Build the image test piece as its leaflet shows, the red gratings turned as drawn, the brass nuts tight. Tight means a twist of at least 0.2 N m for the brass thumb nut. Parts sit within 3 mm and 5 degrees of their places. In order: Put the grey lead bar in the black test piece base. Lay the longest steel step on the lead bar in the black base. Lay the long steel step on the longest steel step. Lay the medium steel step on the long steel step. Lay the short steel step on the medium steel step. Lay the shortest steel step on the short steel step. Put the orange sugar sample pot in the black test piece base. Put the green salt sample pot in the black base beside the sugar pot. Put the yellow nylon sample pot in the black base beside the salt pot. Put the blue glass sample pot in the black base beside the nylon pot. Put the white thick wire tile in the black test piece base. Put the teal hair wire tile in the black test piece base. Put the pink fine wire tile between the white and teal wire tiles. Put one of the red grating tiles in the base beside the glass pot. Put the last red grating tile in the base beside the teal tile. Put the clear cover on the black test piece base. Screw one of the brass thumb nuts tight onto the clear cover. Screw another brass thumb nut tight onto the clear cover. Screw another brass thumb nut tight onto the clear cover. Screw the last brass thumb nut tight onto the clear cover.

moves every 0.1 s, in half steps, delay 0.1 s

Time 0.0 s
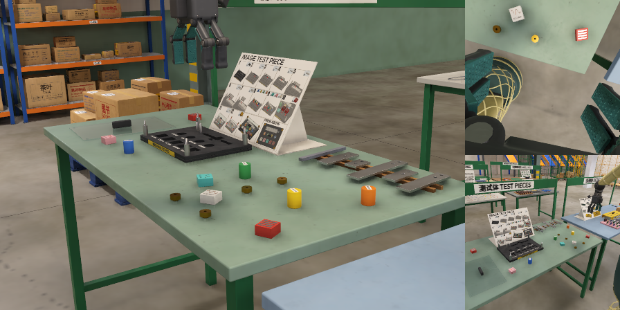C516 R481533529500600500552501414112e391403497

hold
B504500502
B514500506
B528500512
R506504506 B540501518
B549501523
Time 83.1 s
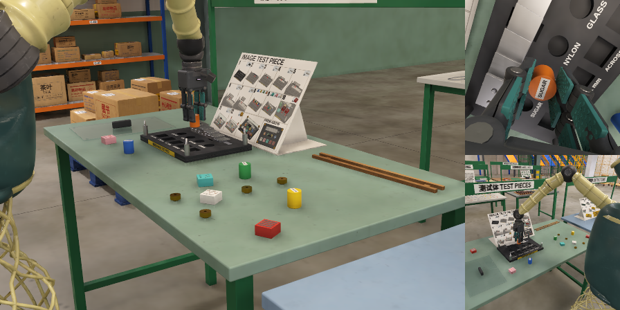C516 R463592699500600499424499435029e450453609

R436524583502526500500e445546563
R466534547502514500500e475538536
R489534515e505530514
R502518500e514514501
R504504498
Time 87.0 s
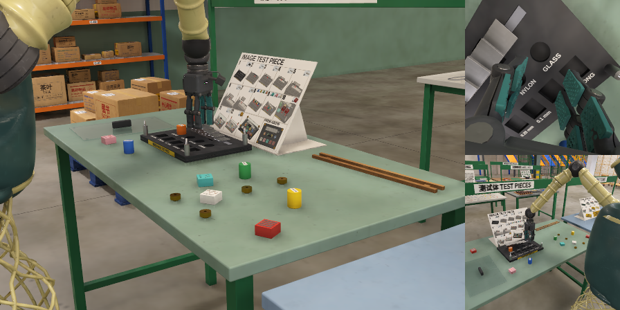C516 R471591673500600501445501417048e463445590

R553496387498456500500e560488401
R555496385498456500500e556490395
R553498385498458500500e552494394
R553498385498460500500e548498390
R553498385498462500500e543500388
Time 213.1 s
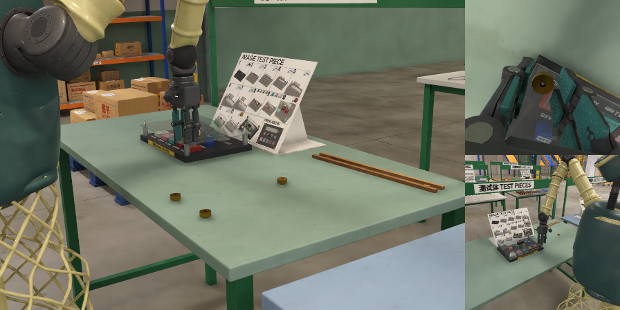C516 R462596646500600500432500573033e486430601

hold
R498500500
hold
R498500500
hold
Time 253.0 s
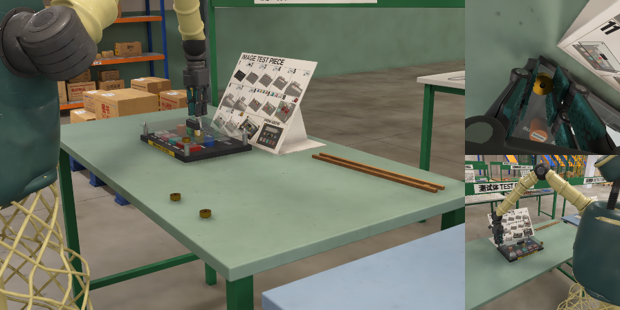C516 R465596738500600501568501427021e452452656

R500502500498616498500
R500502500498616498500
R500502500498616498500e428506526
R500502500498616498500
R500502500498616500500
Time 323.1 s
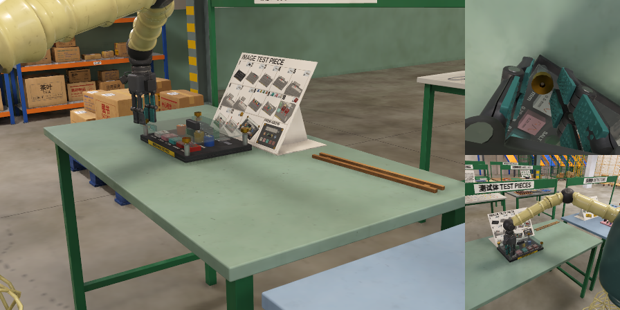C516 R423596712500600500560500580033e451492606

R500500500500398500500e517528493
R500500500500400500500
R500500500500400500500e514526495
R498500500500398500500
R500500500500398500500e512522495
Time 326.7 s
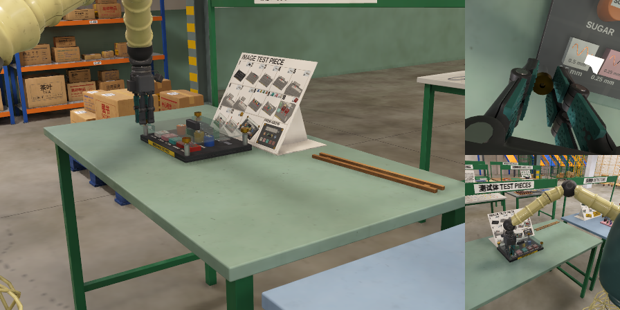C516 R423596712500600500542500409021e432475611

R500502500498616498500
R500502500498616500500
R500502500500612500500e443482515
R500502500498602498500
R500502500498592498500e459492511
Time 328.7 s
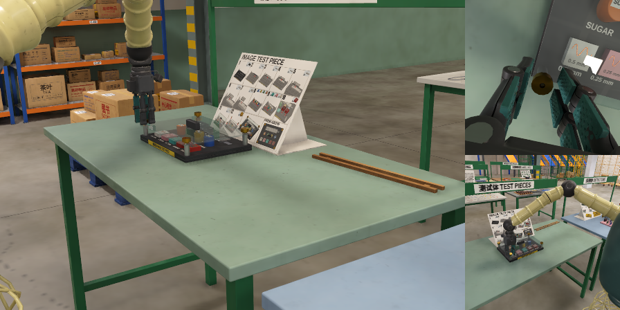C516 R423596712500600500560500420033e436477610

R500500500500390500500e545540486
R498498500500394500500e547546486
R500500500500394500500
R500502500500394500500
R498500500500396500500e525532492
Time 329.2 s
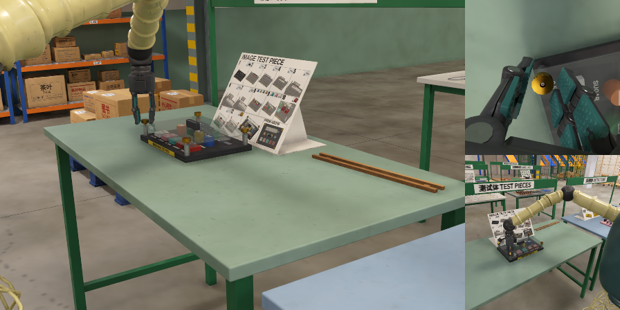C516 R423596712500600500599500512033e447487607

R498500498500394500500
R502500500500394500500
R500500500502396500500e519526492
R498500500500398500500
R500502498500398500500e516526495
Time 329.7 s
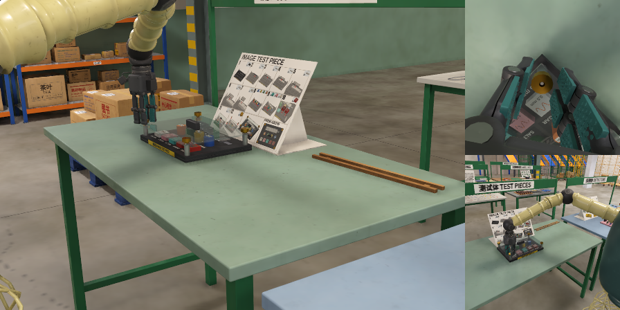C516 R423596713500600500543500590033e453495605

R500500500500400500500
R500500500500398500500e514526495
R498500500500398500500
R500500500500400500500e512524495
R500500500500398500500
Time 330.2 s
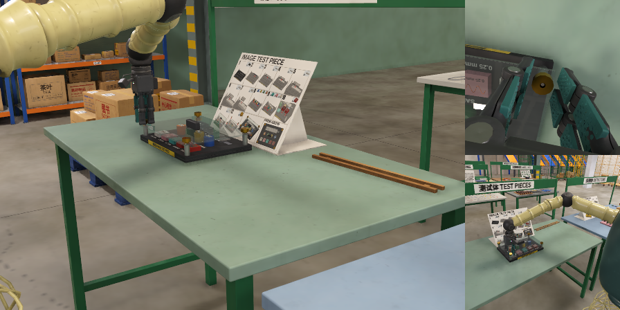C516 R423596712500600500450500586033e456501604

R500500500500422500500
R500500500500464500500
hold
hold
hold
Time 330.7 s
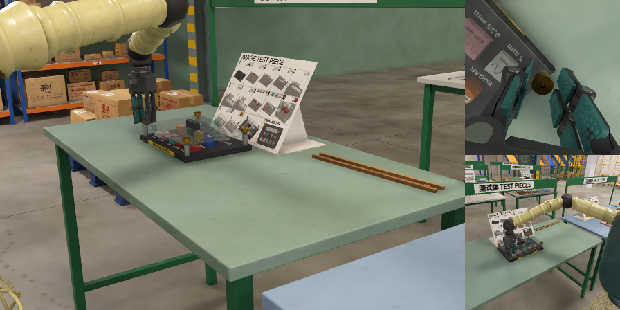C516 R423596712500600500412500547033e458504603

R500498500500500500467
R498500500
hold
hold
R500502500500524500500
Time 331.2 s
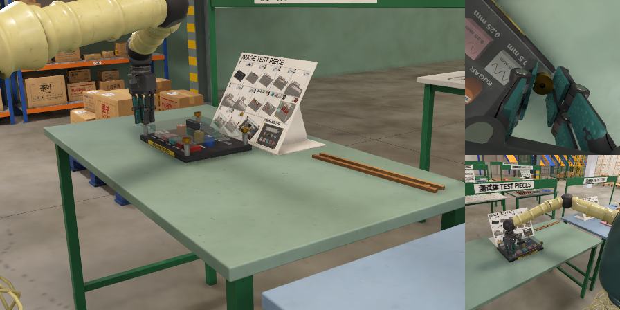C516 R423596712500600500412500547022e457504604

R500502500500564500500
R500502500500592500500
R500502500500600500500
R500502500500602500500e488478505
R500502500500602500500
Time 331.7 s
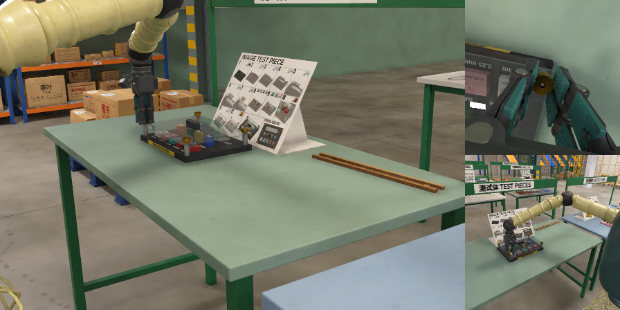C516 R423596712500600500464500593021e455498604

R500502500500602500500e486478505
R500502500500604500500
R500502500498604500500e481474508
R500502500498606500500e481476508
R500502500498606498500
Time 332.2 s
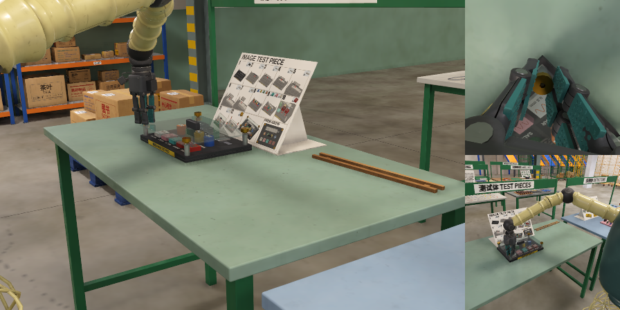C516 R423596712499600500558500581021e451492606

R500502500498606498500e473472510
R500502500500606500500
R500502500500606500500e473470508
R500502500498610500500
R500502500498612500500e465472511
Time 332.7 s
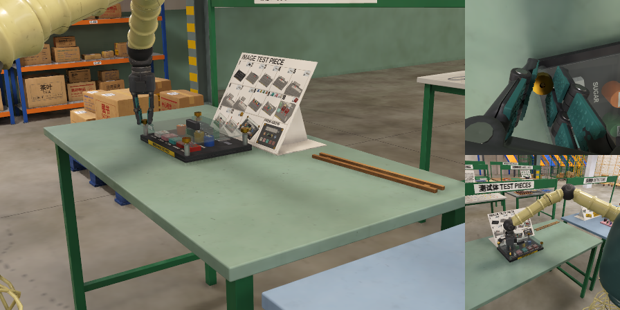C516 R423596712500600500600501492021e444484608

R500502500500610498500
R500502500500610498500e461472513
R500502500498610498500
R500502500498610500500
R500502500498614500500e449474514
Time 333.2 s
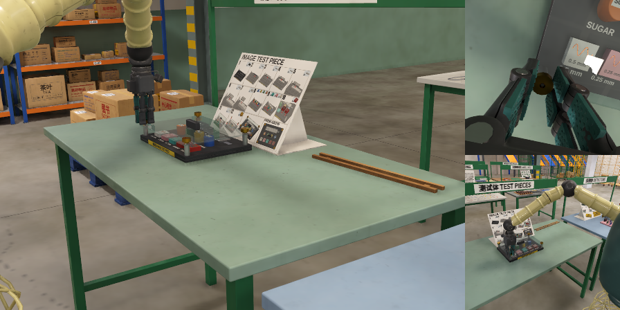C516 R423596712500600500542500409021e434476611

R500502500498616498500
R500502500498616498500e443478516
R500502500498616498500
R500502500500608498500
R500502500500596498500e451490512
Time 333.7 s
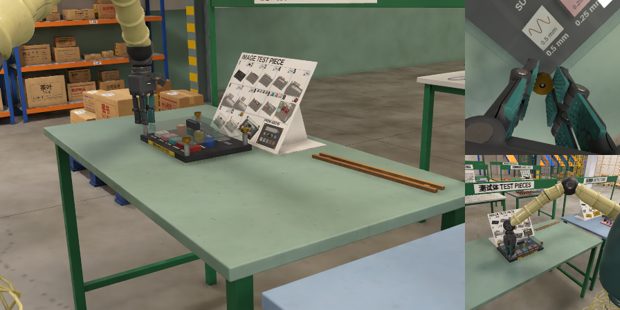C516 R423596712500600500438500422021e419469615

R500502500500582498500e471496508
R500502500500548500500
R500502500500516500515
R500500500500502500512
R500500500500490500500
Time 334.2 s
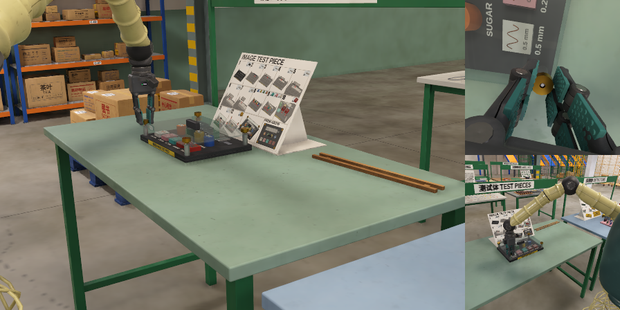C516 R423596712500600500408500461028e412467617

R500498500500450500500
R500498500500406500500e549512488
R500500500500386500500
R500500500500382500500e561522483
R498498500500382500500
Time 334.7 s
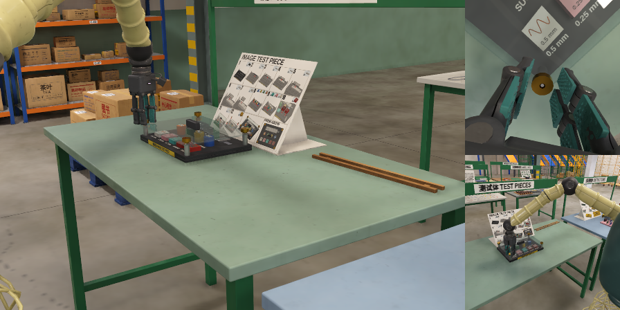C516 R423596712500600500456500410033e420469615

R500500500500384500500e557528485
R500500500500386500500
R500500498500388500500
R500500500500388500500e547532486
R500500500500388500500
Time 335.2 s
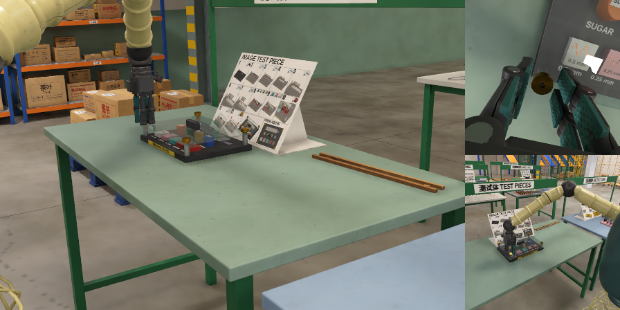C516 R423596712500600500560500420033e434476611

R500502500500390502500e543536487
R500500500500392500500e547544486
R498500500500394500500
R498500500500394500500
R500500500500394500500e525530492
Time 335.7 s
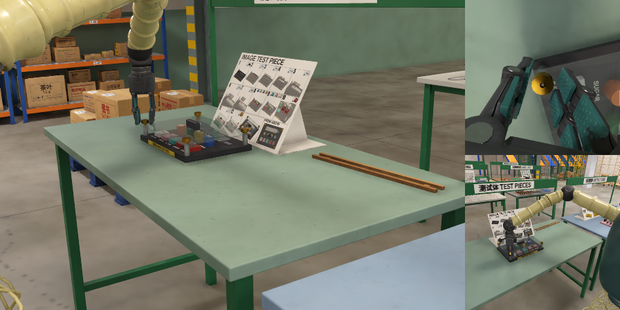C516 R423596712500600500599500511033e446486607

R498500500500394500500
R500500500500394500500e523530490
R500500498500394500500
R500500500500398500500e519530492
R500500500500400500500
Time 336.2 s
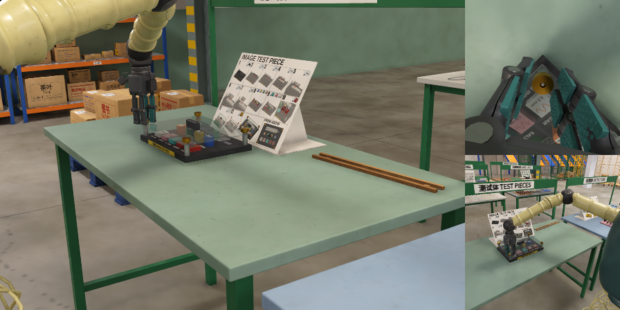C516 R423596712500600500543500590033e452494605

R500502500500400502500
R500500500500398500500e513522493
R498500500502398500500
R498500500500414500467
R500500500500456500500e506512498
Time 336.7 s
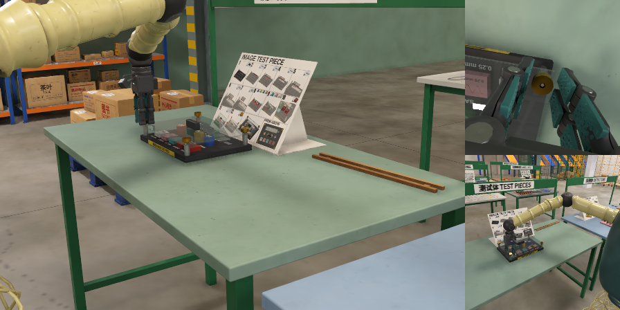C516 R423596712500600500451500587033e456501604

R500502500500488500500
hold
R500502500500516500500e494488502
R500502500500556500500
R500502500500590500500
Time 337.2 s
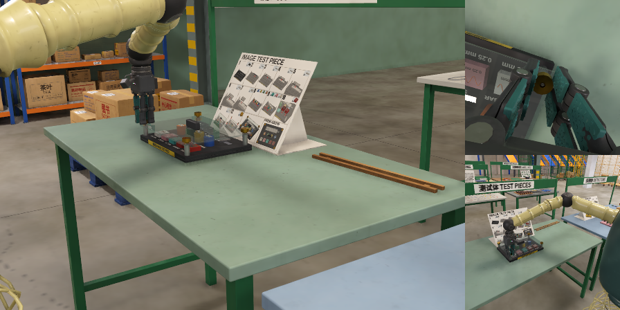C516 R423596712500600500449500586020e456501604

R500504500500602500500
R500504500500604500500e484476505
R500504500500606500500
R500504500500604500500e483476507
R500504500500604500500
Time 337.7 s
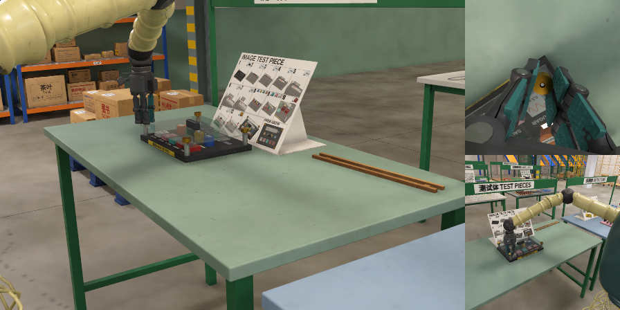C516 R423596712500600500543500590020e452493605

R500504500498606500500e479476508
R500504500498606500500
R500504500498606500500e473474510
R500504500498606500500
R500504500498608500500e469472510
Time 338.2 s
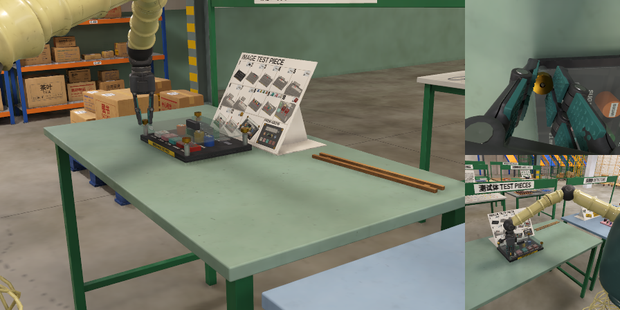C516 R423596712500600501599500511020e446485607

R500504500498612500500
R500504500498612500500e461472513
R500504500498612498500e461476513
R500504500498610498500
R500504500498610500500
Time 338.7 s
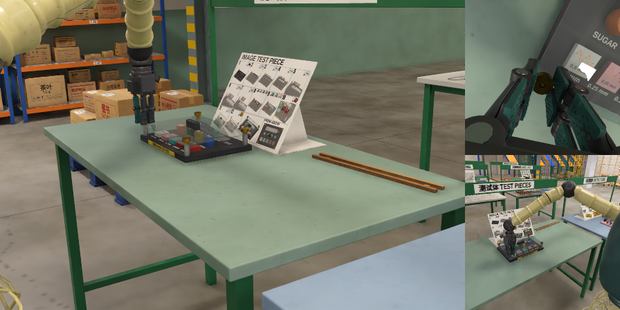C516 R423596712500600500558500418020e436477610

R500504500498610500500e451474514
R500504500498610498500
R500504500498610498500e445480516
R500504500498612498500
R500502500500612498500e443482515
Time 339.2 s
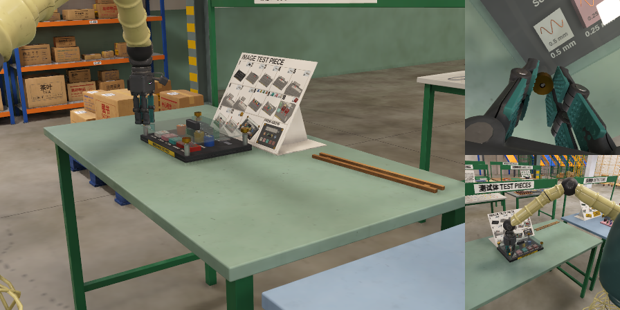C516 R423596712500600500458500409021e423470614

R500502500500580498500
R500502500500536500500
R500502500500512500500
hold
hold
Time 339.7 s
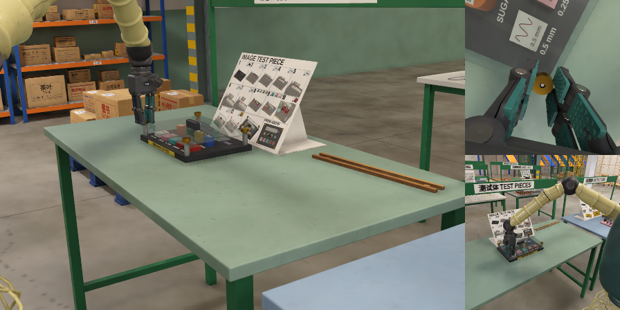C516 R423596712500600500422500437022e415468616

R500502500500514500500e508502497
R500502500500532500500e510504497
R500502500500530500500
R500502500500512500500
hold
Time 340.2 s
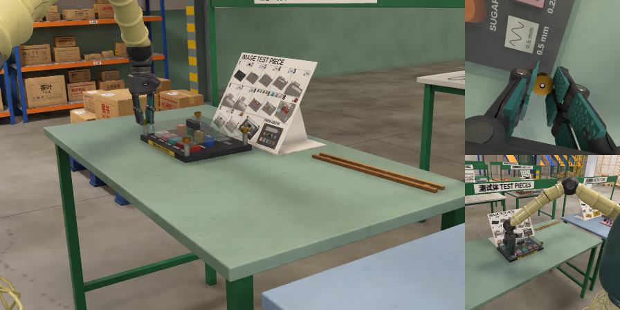C516 R423596712500600500413500452021e416468616

hold
R500502500500520500500
R500502500500536500500
R500502500500526500500
hold
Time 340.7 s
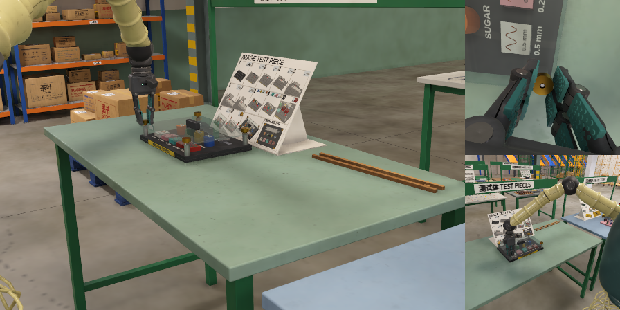C516 R423597712500600500406500466021e413468617

hold
R500500500500520500500
R500500500500536500500e494500502
R500500500500528498500
hold
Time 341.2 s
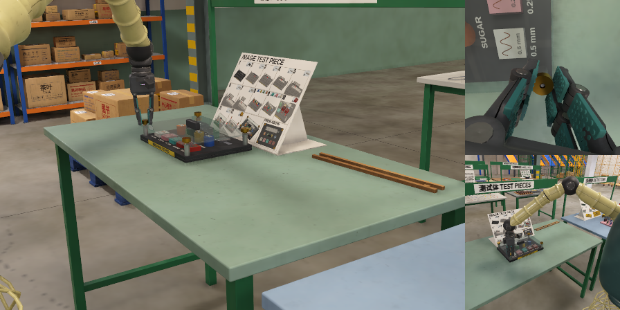C516 R423597712500600500402500482021e412467617

R500500500500504500500
hold
R500500500500502500515
hold
hold
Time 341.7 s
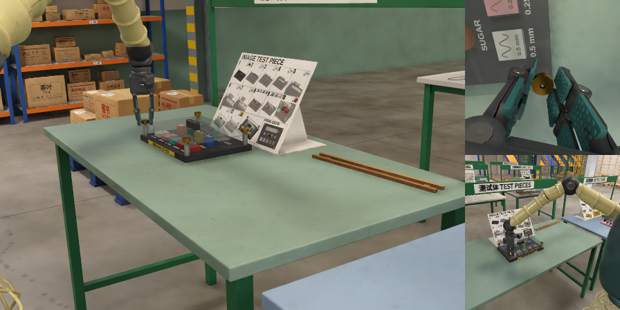C516 R423597712500600500401500484034e411467617

hold
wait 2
R500500500500450500500e534508493
R500500500500408500500
R502500500500434500500
R500500498500478500464
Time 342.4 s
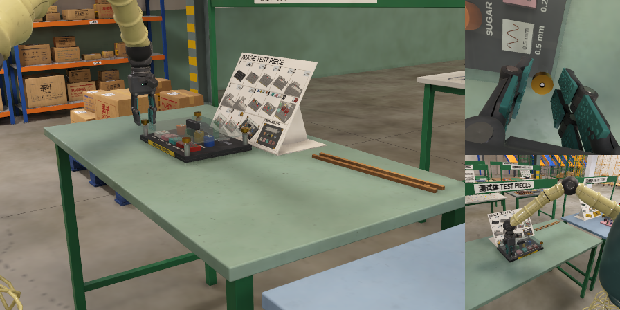C516 R423597713500600500412500452036e417469616

hold
R498500500
hold
R500500500500506500500
R500500500500530500500
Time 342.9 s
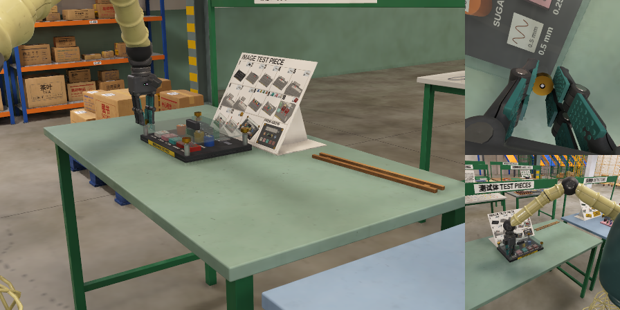C516 R423597712500600500417500444022e418469615

R500500500500552502500e480496506
R500500500500542500500
hold
R500498500
hold
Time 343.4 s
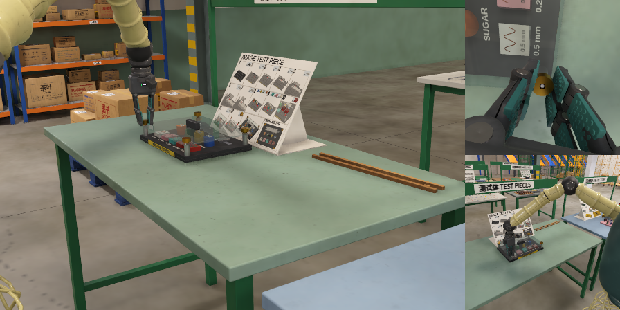C516 R423597712500600500405500468020e414468616

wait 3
R500496500
hold
hold
R500496500500516500500
R500496500500530500500
R500496500500524500500
hold
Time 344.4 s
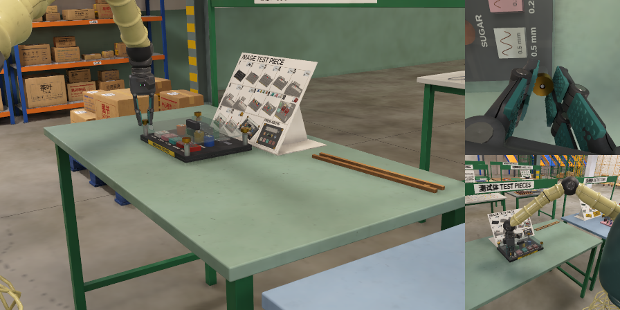C516 R423597712500600500402500480020e413468617

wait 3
R500494500
hold
R500492500
hold
hold
R500492500500510500500e500496498
R500492500500516500500e498496500
